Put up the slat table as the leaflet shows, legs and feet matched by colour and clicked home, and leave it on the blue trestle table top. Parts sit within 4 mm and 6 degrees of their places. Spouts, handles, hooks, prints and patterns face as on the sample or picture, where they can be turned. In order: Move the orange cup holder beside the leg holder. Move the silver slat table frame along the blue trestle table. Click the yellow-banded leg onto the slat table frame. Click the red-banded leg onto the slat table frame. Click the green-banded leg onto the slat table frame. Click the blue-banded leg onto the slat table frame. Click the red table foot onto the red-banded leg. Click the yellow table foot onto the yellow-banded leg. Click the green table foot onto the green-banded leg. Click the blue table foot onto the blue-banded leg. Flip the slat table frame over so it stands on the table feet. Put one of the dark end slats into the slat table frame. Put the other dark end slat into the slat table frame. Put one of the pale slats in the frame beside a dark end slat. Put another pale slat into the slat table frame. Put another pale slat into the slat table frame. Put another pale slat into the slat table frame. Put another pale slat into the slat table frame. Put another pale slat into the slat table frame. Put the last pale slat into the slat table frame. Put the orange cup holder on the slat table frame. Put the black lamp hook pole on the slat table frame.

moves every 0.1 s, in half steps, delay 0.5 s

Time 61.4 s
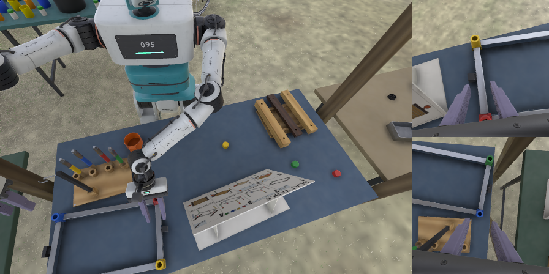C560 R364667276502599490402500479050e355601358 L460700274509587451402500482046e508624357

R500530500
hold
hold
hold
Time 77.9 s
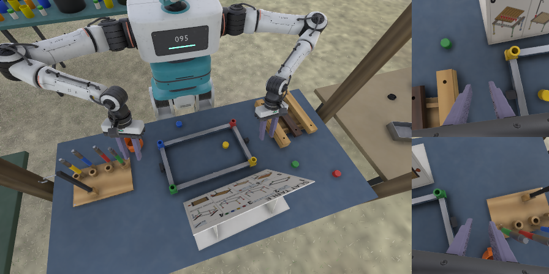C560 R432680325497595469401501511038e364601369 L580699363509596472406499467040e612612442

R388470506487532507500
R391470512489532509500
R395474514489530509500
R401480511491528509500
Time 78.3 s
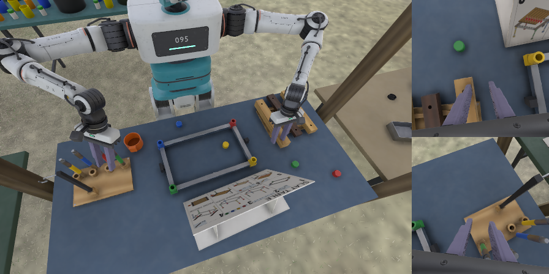C560 R412672314487592462406501534038e356603378 L592702360506598480405499468040e612611441

R423490509493522507500
R450500507494514505500
R476504504498508504500
hold
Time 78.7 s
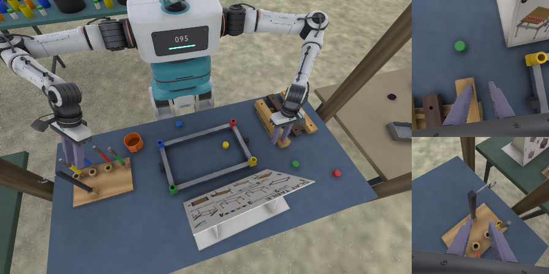C560 R387665315473587458417501555038e347609391 L592702360506598480405500468040e612611440

hold
hold
R500516498
R500534498500498500500
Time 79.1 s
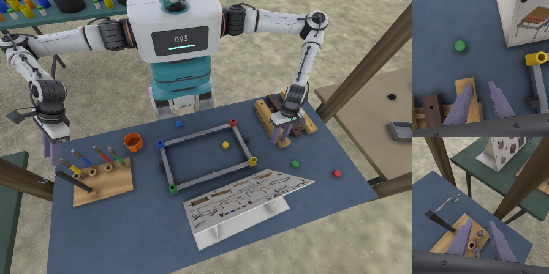C560 R370663317463583458427501568038e344614400 L592702360506598480405500468040e612611440

R500552498
R500562498
R500562500
R502558500
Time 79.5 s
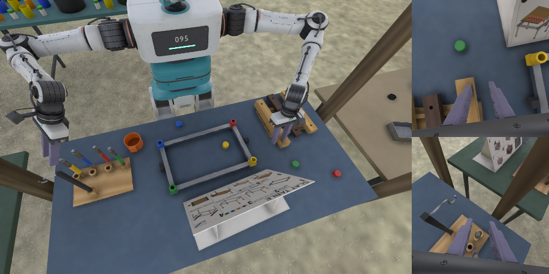C560 R369663317461583459428500569038e344614399 L592702360506598480405500468040e612611440

R502544500
R500528500
R500514500
hold
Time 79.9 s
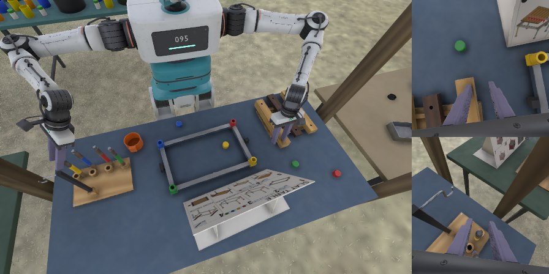C560 R369673317462583459427500569038e344615400 L592702360506598480405500468040e612611440

hold
hold
R500500500500500500462
hold
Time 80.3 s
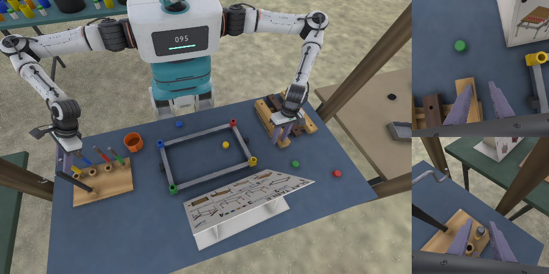C560 R369683317462583459427500568038e344615399 L592702360506598481405500468040e612611440

hold
hold
hold
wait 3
R500494500
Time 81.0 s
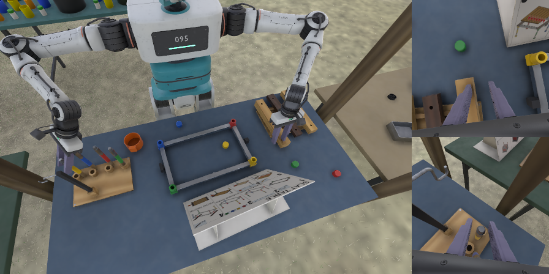C560 R369684317462583459427501568038e344615399 L592702360506598480405500468040e612611440

R500484500
R500470500
R500456500
R518452500500494500500
R548460500500484500500
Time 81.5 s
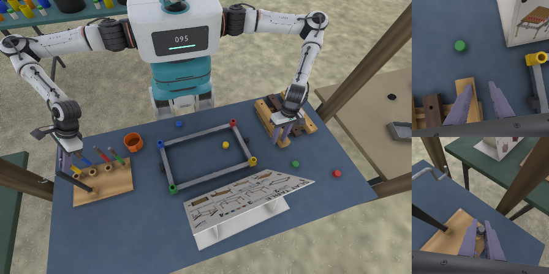C560 R369684317462583459427500568015e344615399 L592702360506598480405500468040e612611440

R578470497500474500500
R600480495500468500500
R610490496500466500500
R614494497500466500500e529466443 Le498500500
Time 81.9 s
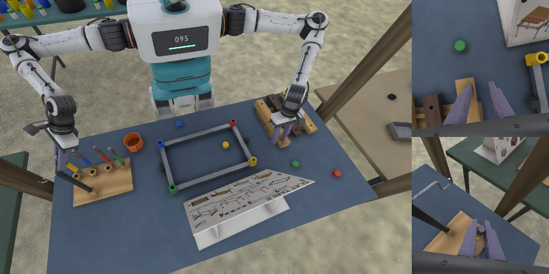C560 R370676317462583458427501568015e344615400 L592702360506598480405500468040e612611440

R614496497500466500500e535460441
R614496495500466500500
R614498497502466500500
R614498499502466498500
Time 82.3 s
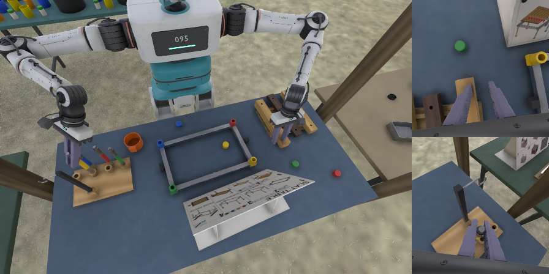C560 R388670316471582451414500552015e346612394 L592702360506598480405500468040e612611440

R614498499500466498500
R615496501500464498500e556474449
R615496501500464498500e558472452
R613496504500466500500
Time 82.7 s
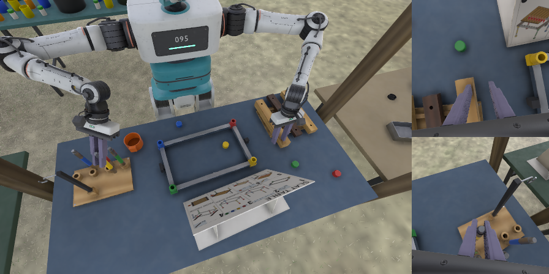C560 R413669316483582446404499528015e353605381 L592702360506598481405500468040e612612440

R613498506500466500500
R613496508500464498500
R613496510500464498500e565488466
R613496510500466498500e569484469
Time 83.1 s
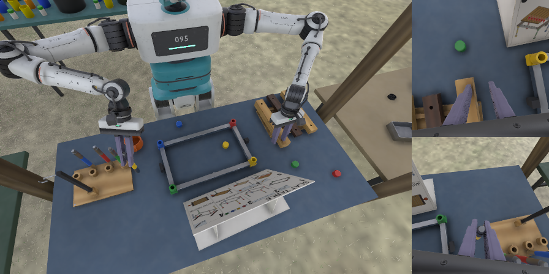C560 R438669316499583444400500502015e365599368 L592702360506598481405500468040e612612440

R614496512500466500500
R612496514500466500500
R610498516500466498500
R612496518500466498500e571496483
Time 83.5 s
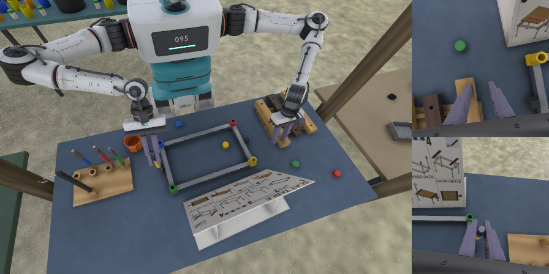C560 R463668317513583445403500476015e379596358 L592702360506598481405500468040e612612440

R612496520500464500500
R612496520500466498500
R610498522500466498500
R608496522498466498500e570508496
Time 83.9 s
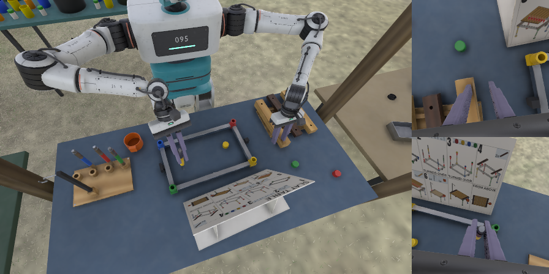C560 R488667320526583451412500452015e395594351 L592702360506598481405500468040e612612440

R608496522498466498500e574504501
R609496524500466500500
R609498524500466500500
R609498524500466498500
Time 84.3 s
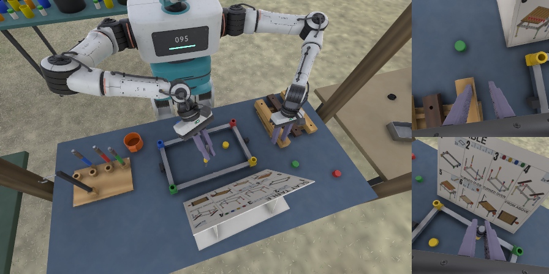C560 R513667324538583459427500431015e411595348 L592702360506598480405500468040e612612440

R605500522500466498500
R598502521500468498500e578530521
R582504519500474498500
R559508513498482498500
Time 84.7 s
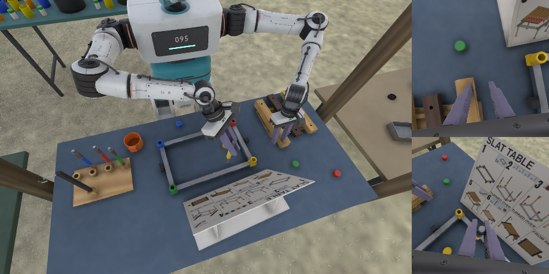C560 R537666329547583471448500415015e428597348 L592702360507598480405500468040e612612440

R533510507498488500500
R512504501
hold
hold
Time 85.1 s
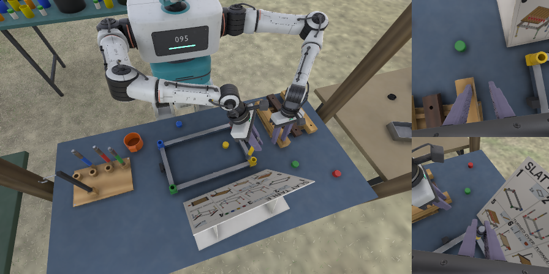C560 R559666334554583484470500404015e446604351 L592702360506598480405500468040e612612440

hold
R502510498
R502520498
R502524500
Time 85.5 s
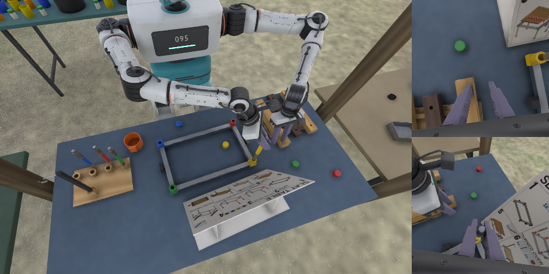C560 R566668336555583487478500403015e454608354 L592702360506598480405500468040e612611440

R500520500
R500512500
hold
hold
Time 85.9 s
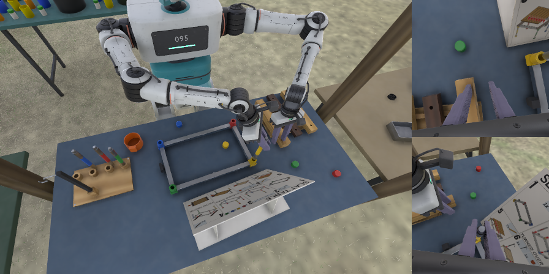C560 R566669335555583487477500403015e454608354 L592702360506598480405500468040e612611440

hold
R500518500
R500536500
R500536500
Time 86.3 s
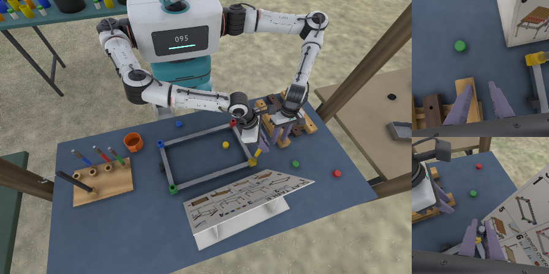C560 R566673335555583487477500403015e455611354 L592702360506598480405500468040e612611440

R500526500
R500526500e502506500
R500534500
R500536500
hold
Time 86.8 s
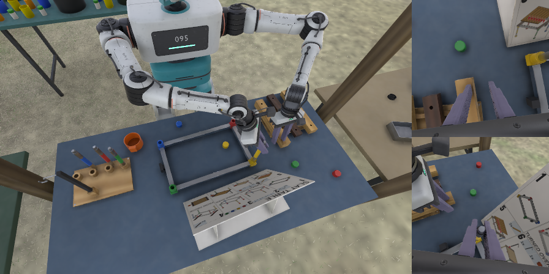C560 R566677335555583487477500403015e455613354 L592702360506598480405500468040e612611440

hold
R500518500
R500504500500500504523
R500500500
